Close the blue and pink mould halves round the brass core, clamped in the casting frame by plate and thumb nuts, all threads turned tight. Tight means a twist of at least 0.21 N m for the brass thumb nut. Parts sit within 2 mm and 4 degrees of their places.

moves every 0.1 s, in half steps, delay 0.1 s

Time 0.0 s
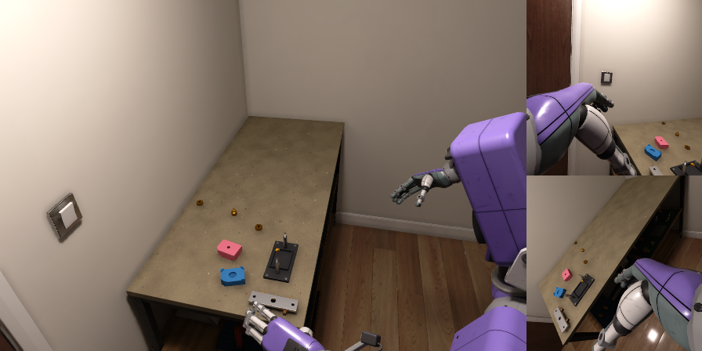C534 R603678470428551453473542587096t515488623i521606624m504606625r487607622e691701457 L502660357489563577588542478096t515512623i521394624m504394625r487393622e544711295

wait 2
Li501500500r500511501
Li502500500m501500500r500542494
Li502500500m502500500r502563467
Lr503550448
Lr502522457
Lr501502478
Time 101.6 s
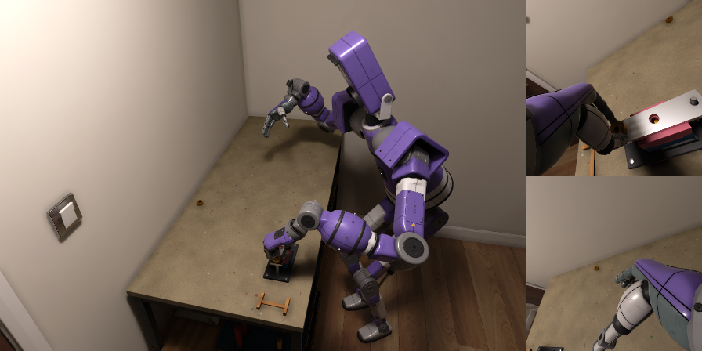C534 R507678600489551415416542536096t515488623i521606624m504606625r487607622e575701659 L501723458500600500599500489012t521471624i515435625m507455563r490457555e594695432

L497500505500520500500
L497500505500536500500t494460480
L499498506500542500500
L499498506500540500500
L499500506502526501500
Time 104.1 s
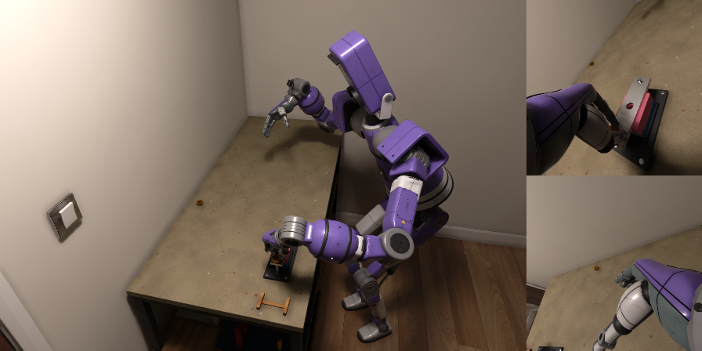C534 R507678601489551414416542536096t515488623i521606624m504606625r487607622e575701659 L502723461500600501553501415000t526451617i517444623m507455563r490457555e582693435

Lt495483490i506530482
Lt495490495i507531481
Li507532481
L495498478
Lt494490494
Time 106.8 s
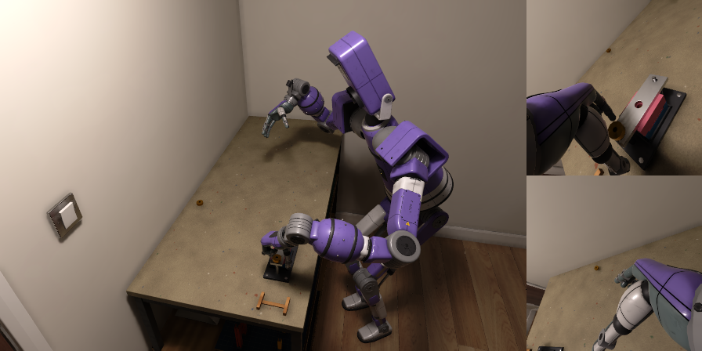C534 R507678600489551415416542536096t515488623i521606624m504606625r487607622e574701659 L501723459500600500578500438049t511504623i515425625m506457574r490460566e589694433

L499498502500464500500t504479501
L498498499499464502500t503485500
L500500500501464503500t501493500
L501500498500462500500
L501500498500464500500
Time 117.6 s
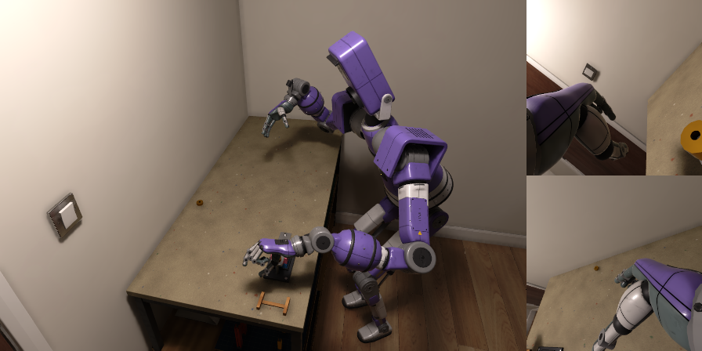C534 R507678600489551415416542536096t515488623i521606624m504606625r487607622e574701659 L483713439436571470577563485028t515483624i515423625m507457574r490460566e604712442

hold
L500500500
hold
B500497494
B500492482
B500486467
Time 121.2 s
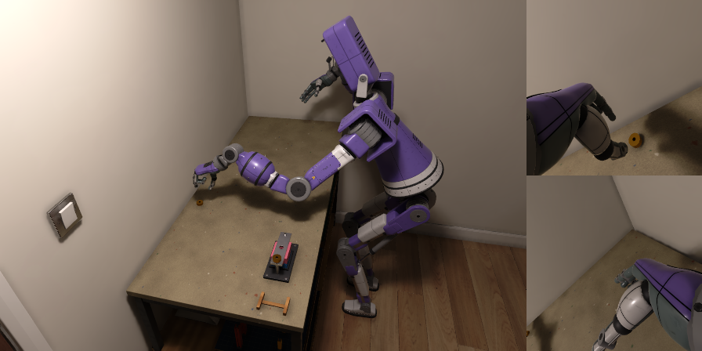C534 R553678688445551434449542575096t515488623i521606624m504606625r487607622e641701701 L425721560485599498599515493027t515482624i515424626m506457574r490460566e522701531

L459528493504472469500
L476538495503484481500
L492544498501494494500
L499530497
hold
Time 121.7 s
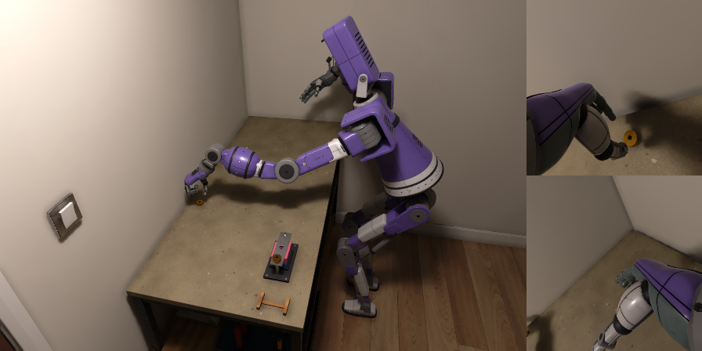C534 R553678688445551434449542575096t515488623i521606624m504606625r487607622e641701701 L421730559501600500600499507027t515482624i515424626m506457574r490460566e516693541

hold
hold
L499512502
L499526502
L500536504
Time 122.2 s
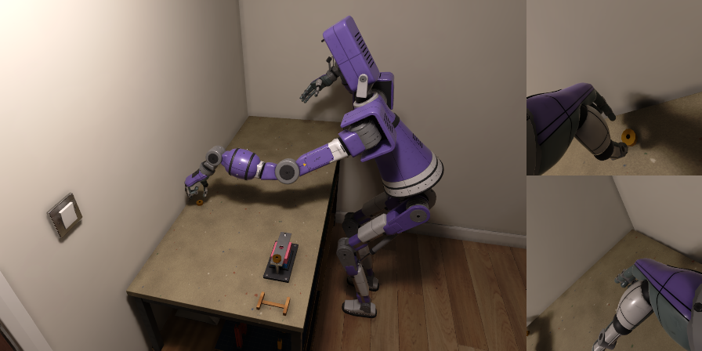C534 R553678688445551434449542575096t515488623i521606624m504606625r487607622e641701701 L421734559500600500600500507027t515482624i515424626m506457574r490460566e516694541

L500538504
L500536504
L501530503
L501518503
hold
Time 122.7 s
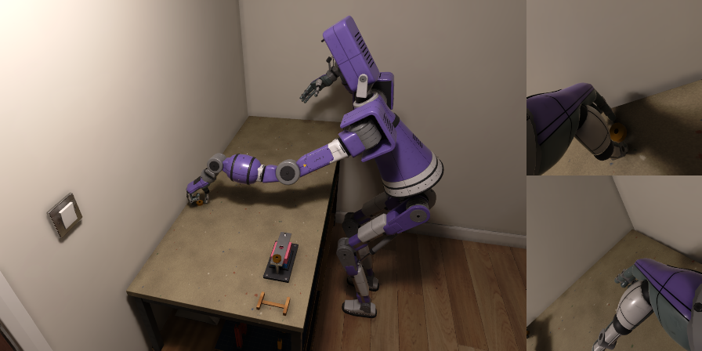C534 R553678688445551434449542575096t515488623i521606624m504606625r487607622e641701701 L421741560500600500600500507027t515482624i515424625m506457574r490460566e517696543

hold
Lt500497500i500503500
Lt500495500i500506500
L502502501
Lt500496501i501506500
Lt500497501i501506500
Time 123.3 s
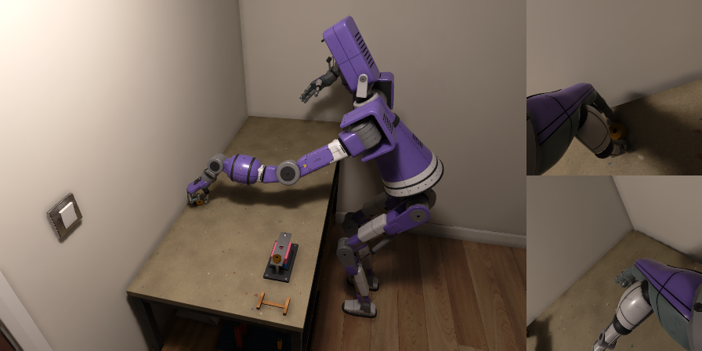C534 R553678688445551434449542575096t515488623i521606624m504606625r487607622e641701701 L421741561500600500600500507020t515477624i515428626m506457574r490460566e517696543

Lt499496500i500506500
Lt500494500i500507500
Lt500494500i500507500
Lt500495500i501508500
Lt500493498i501510497
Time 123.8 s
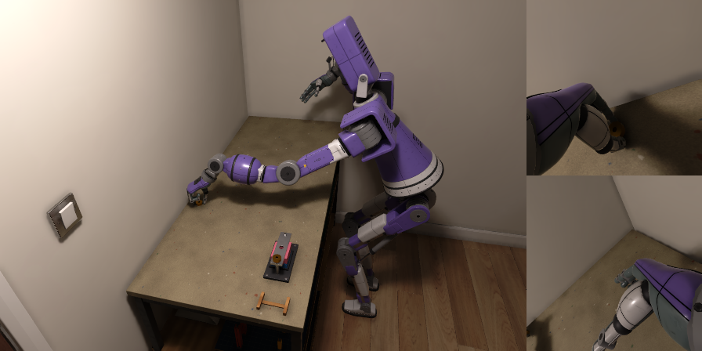C534 R553678688445551434449542575096t515488623i521606624m504606625r487607622e641701701 L421741561500600500600500507013t515473625i515433627m506457574r490460566e517696543

Lt501480493i503522492m500500497r500500497
Lt503469487i505532485
Lt504465485i506533485m500500497r500500497
L500496500m500500497r500500497
L500488500i504533484m500500497
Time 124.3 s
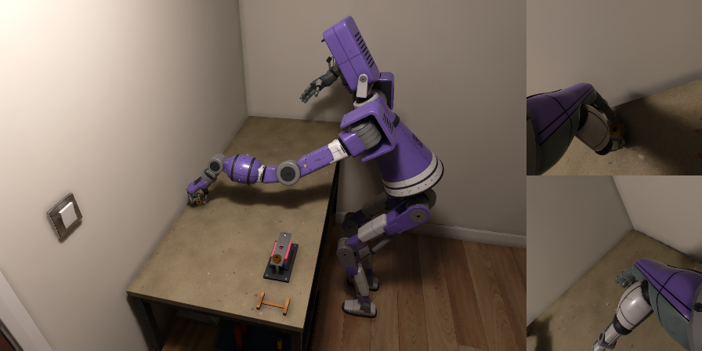C534 R553678688445551434449542575096t515488623i521606624m504606625r487607622e641701701 L421741560500600500600500507011t514471624i517435626m506456570r490460562e517696542

L500470500m500500497r500500497
L504456496501500503500
L521454481498498513500t505466486m500500497r500499497
L539460466498496521500
L558464455498494530500t505466486i506533485m500500497r500499498
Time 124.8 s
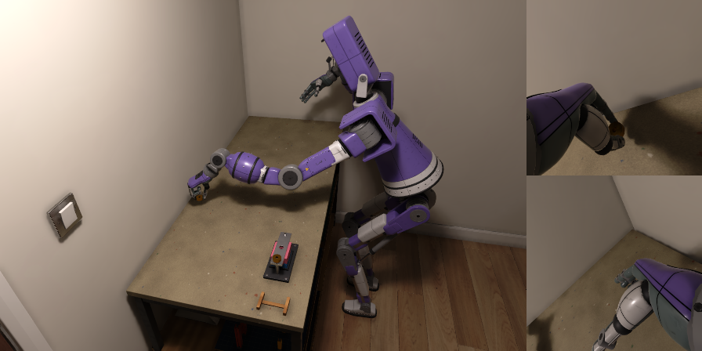C534 R552678688445551434449542575096t515488623i521606624m504606625r487607622e641701701 L425731557491600499599509509011t515472624i515436626m507456566r490459558e522702534

L574470445497492537500
L584474439497492543500m500499498r500499498e600562398
L592474432497492547500
L596474429497492547500
L598474428496490545500
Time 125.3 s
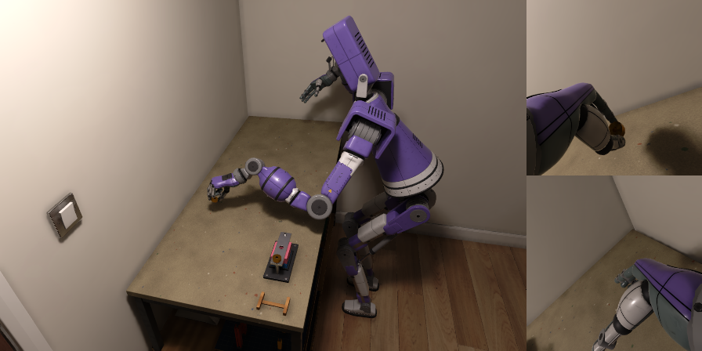C534 R553678688445551434449542575096t515488623i521606624m504606625r487607622e641701701 L449721538449586493584552515011t515472624i515436626m507455563r490458556e551718508

L596476427497490537500
L596478425499490524500
L592482423502488510500
L590486422504488493500e590474449
L592490418506488479500e578456443
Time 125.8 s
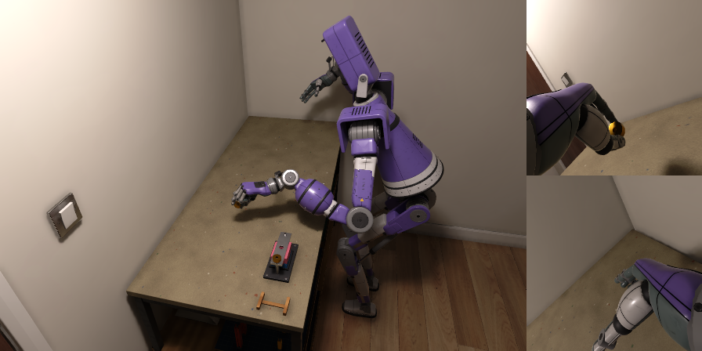C534 R553678688445551434449542575096t515488623i521606624m504606625r487607622e641701701 L475716517441580489576560524011t515472624i515436626m507455563r490458556e582719495

L587492420509488464500e557444444
L587494420512488454500e544440448
L587494420512490448500
L586496422513490446500
L581496426512490448500
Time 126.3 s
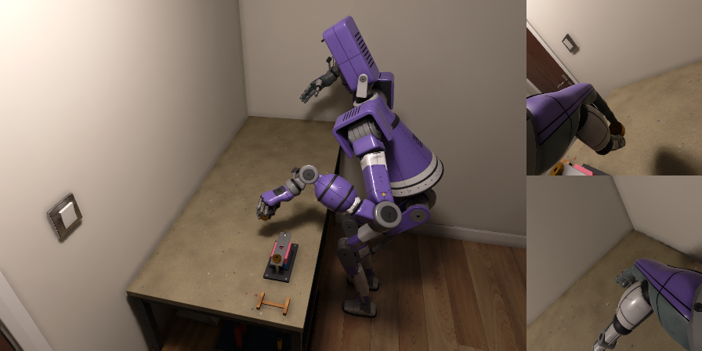C534 R553678688445551434449542575096t515488623i521606624m504606625r487607622e641701701 L497715499476597494590525535011t515472624i515436626m507455563r490458556e595705483

L572502435512490454500
L546516456508494470500
L523526476504498484500
L510520489502498492500
hold
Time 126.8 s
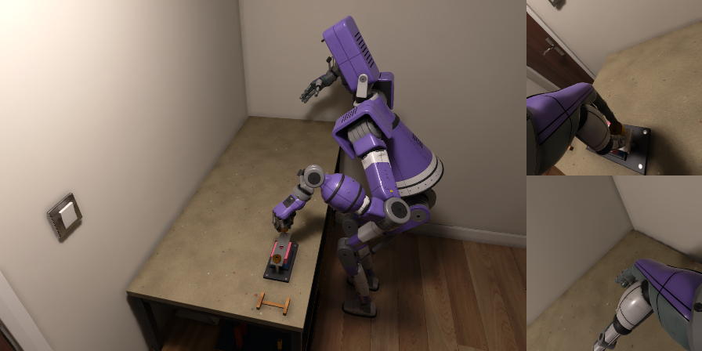C534 R553678688445551434449542575096t515488623i521606624m504606625r487607622e641701701 L509719489500600500591500540011t515472624i515436626m507455563r490458556e599702481

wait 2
L502500501
L502502501
L502510501
L500520500
L500516500
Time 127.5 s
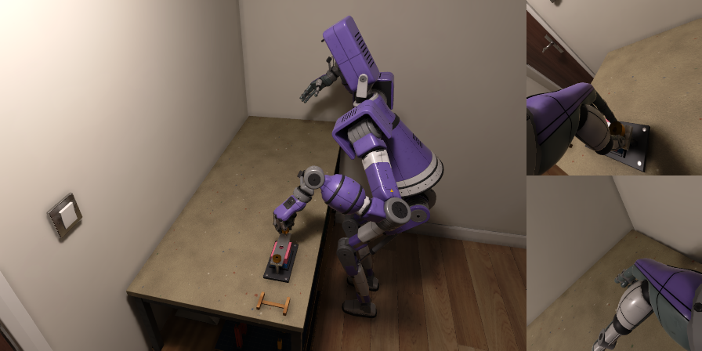C534 R553678688445551434449542575096t515488623i521606624m504606625r487607622e641701701 L510721489500600500591500541011t515472624i515436626m507455563r490458556e600703482

hold
hold
L500500500500542500500
L502500501500586500500
L502500501500600500500
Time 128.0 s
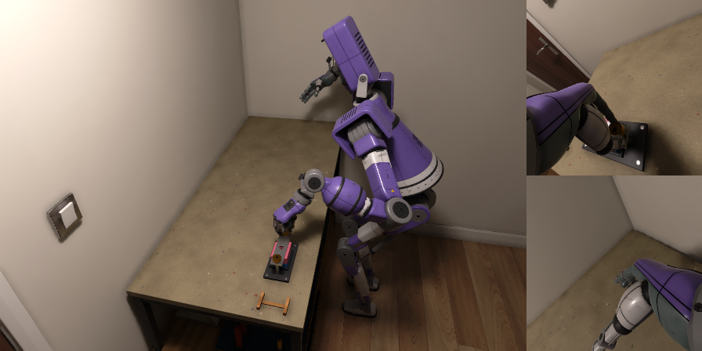C534 R552678688445551434449542575096t515488623i521606624m504606625r487607622e641701701 L510722489500600500598500520011t516471624i515435626m507455563r490458556e603701481

L500500500500602500500
L500500500500600500500
L500500500500600500500e452478480
L502502501500604500500
L499500502500604500500
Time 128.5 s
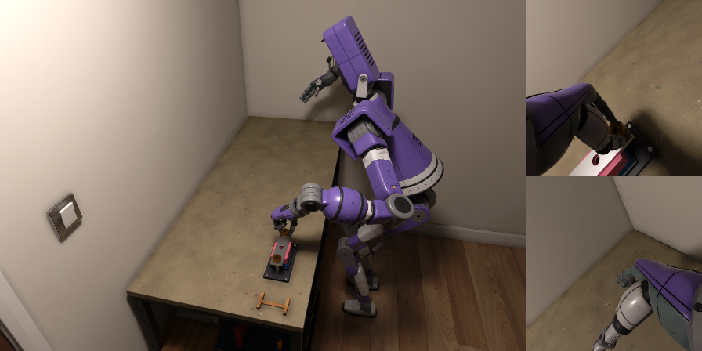C534 R553678688445551434449542575096t515488623i521606624m504606625r487607622e641701701 L510722489500600499566500425011t516471624i515435626m507455563r490458556e593693476

L499500502501602498500
L500500500501594498500
L502500501500560500500
hold
hold
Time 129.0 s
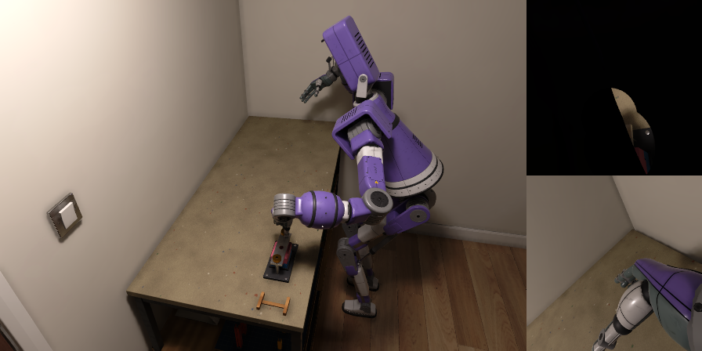C534 R552678688445551434449542575096t515488623i521606624m504606625r487607622e641701701 L510722489500600500507500400011t517472625i515436626m507455563r490458556e579685473

hold
L500500504t501474490i504526490r500499500
Lt500491498i501509498r500499500
L500500504t500501500i500499500r500501500
Li500498500r500501500
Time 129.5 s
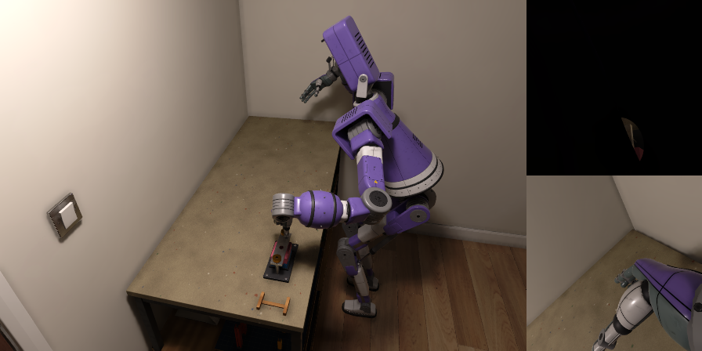C534 R553678688445551434449542575096t515488623i521606624m504606625r487607622e641701701 L510722489500600500507500400014t516474625i515436626m507455563r490457556e579685473

L499502506t500500499i500497500
L497502510t500500499i500497500
L484500519500492500500t500502499i500495500m500500502r500500502
L471500526500484500500t499505500i500491500m500501506r500501505
L471500532500480500500t497502499i500493500m500502507r500502507
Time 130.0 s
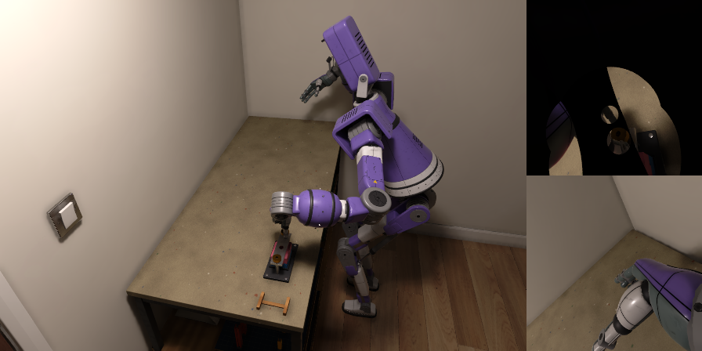C534 R553678688445551434449542575096t515488623i521606624m504606625r487607622e641701701 L507722492501600500512500401030t518487625i515429626m507456566r490458558e577685473

L479500534500478500500t497496499m500501507r500502506
L494500535501480503500t499490499m500500505r500501505
L508500533501480503500t502488500r500500503
L523500521500478500500t506489500
L531500504500478500500t508493500m500500501e546516503
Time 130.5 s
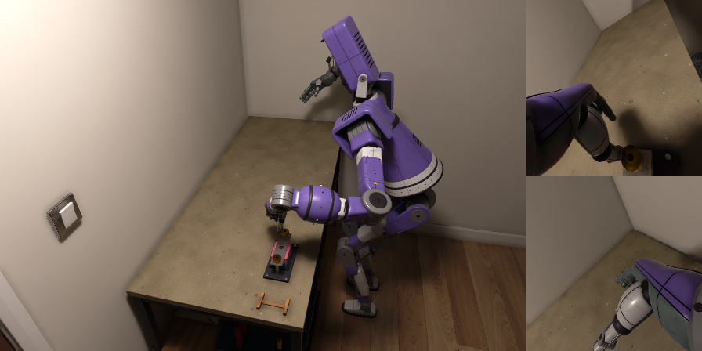C534 R552678688445551434449542575096t515488623i521606624m504606625r487607622e641701701 L506722500500600500530500405023t510478623i515425626m507457573r490460565e581688474

L529502486500478500500t508498501r500500501e545516504
L521504472500478500500t506503501
L505502467500478500500t503505501
L493502465500480500500t500508501
L480502468500480500500t496510501
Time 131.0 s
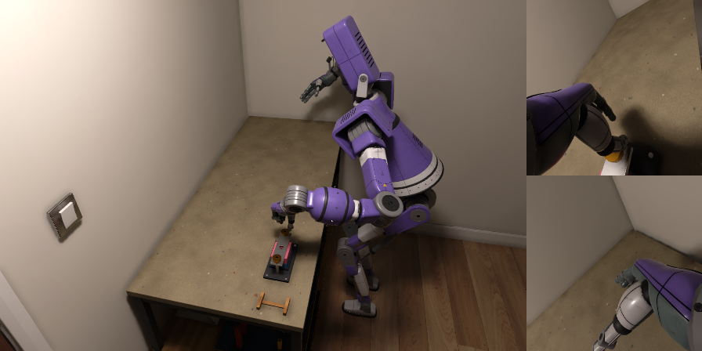C534 R553678688445551434449542575096t515488623i521606624m504606625r487607622e641701701 L510722493500600500549500413021t524476624i515424626m507457574r490460566e589691475

L471502477500480500500t493510501
L463500488499480502500t491507501
L461500503499480502500t489500500
L467500517500480500500t490494499
L475498528500480500500t493490499
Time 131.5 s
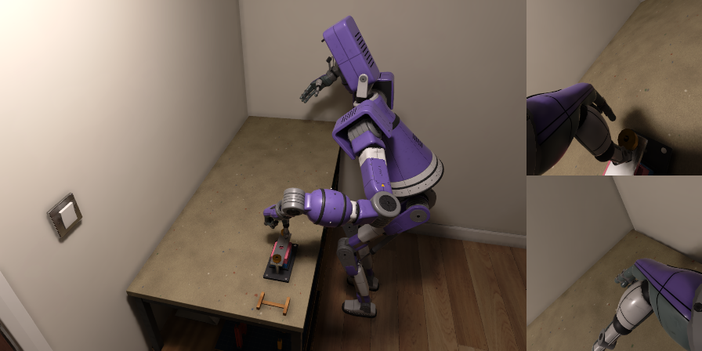C534 R553678688445551434449542575096t515488623i521606624m504606625r487607622e641701701 L502723492501600500563500422037t511492625i515424626m507457574r490460566e586690474

L491498531499480502500t499488499
L509500531499480502500t504489500
L524500519500480500500t507492500
L533500501500480500500t509497501
L531502487500478500500t509502501
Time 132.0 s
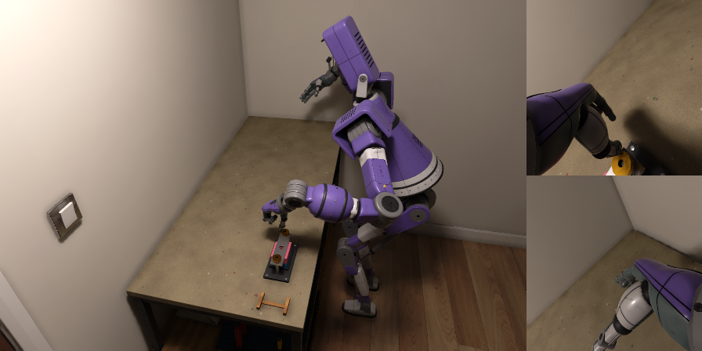C534 R552678688445551434449542575096t515488623i521606624m504606625r487607622e641701701 L504722498500600500576500435017t511472623i515424626m507457574r490460566e591693475

L524504474500478500500t507507502
L511504465500480500500t503511502
L499504462500480500500t499513502
L484502465500480500500t495512501
L472500471500480500500t491508500
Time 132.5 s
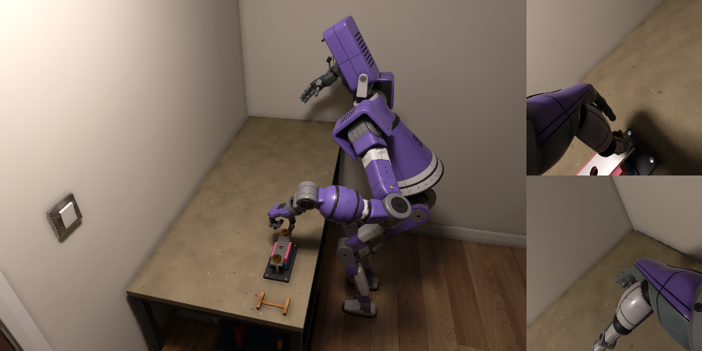C534 R553678688445551434449542575096t515488623i521606624m504606625r487607622e641701701 L506722490501600500588499452033t523488625i515424626m507457574r490460566e596695477

L465500485499480502500t490501500
L464500500499480502500t491495500e481488493
L469500513499480502500t494491500
L474500525499480502500t498488499
L491498531499478502500t504487499
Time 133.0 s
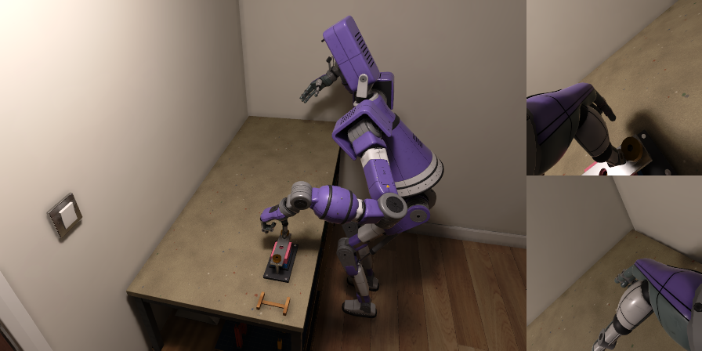C534 R552678688445551434449542575096t515488623i521606624m504606625r487607622e641701701 L498723491500600500595500468030t505485623i515424626m507457574r490460566e592693475

L512498530500478500500t509489500
L529500519502478501500t511495501
L535502502502480501500t509502501
L534504486500480500500t507506501
L526504475500480500500t503510502
